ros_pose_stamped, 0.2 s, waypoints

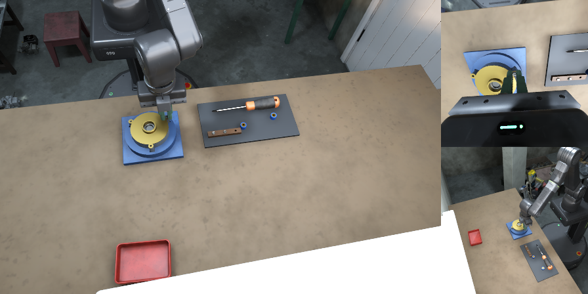R 514 95 69, 0 -1 -100, -1 100 -1, 7. Base. Camera 986 120 750, -46 13 -88, 18 98 6
pose: {position: {x: 0.5145, y: 0.0945, z: 0.0692}, orientation: {x: 0.005, y: -1.000, z: 0.003, w: 0.002}}
gripper: {position: 0.0074}
base: {forward: 0.0000, left: 0.0000, turn_left: 0.000}

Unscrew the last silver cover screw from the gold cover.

pose: {position: {x: 0.5143, y: 0.0942, z: 0.0686}, orientation: {x: 0.062, y: -0.998, z: -0.001, w: 0.001}}
gripper: {position: 0.0154}
base: {forward: -0.0001, left: -0.0001, turn_left: 0.000}
